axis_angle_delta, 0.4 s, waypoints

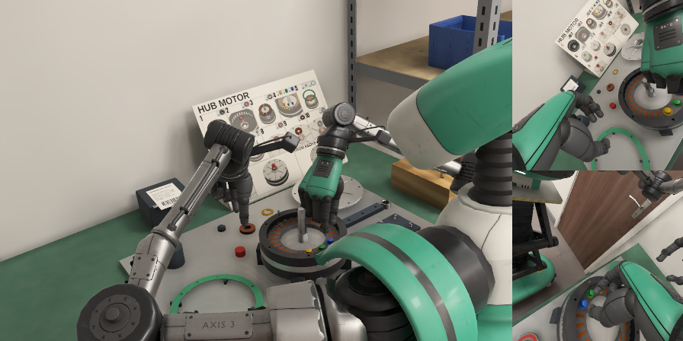R 417 -24 137, -1 -1 -100, -44 90 0, 9, tips 15 30 125, 15 63 125, 7 45 71, -10 41 62, -22 40 56. L 469 147 215, -1 1 -100, -91 41 1, 36, tips 15 -21 124, 24 -73 125, 6 -72 125, -10 -40 66, -21 -39 60. Base. Camera -269 554 742, 76 -46 -46, -56 -83 -9

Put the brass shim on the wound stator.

right position: 0.0 0.0 0.1; gripper: 2.8; thumb: 0.0 -1.8 0.2; index: -0.1 2.0 0.3; middle: 0.0 0.0 0.2; ring: 0.0 0.0 0.2; little: 0.0 0.0 0.2
left position: 0.0 0.0 0.0; thumb: 0.0 0.1 0.0; index: 0.0 0.0 0.0; middle: 0.0 0.0 0.1; ring: 0.0 0.0 -0.1; little: 0.0 0.1 0.1
base: 0.0 0.0 0.0
